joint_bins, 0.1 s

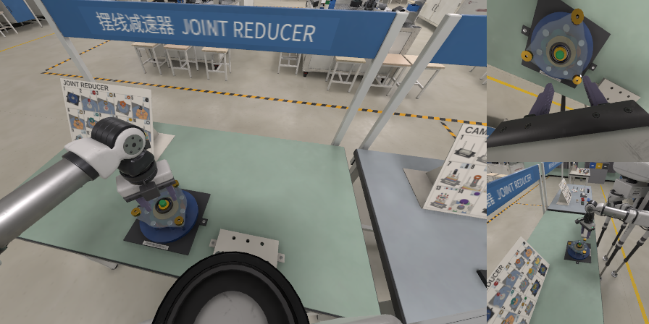R joints -99 100 79 134 75 91 124, 531 172 966, 0 0 -100, 35 -94 0, 56. Torso joints 625. Base. Head -9 49. Camera 247 -11 1414, 65 -10 -75, -15 -99 0

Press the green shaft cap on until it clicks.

124 130 120 132 121 130 126 186 128 128 128 128 128 128
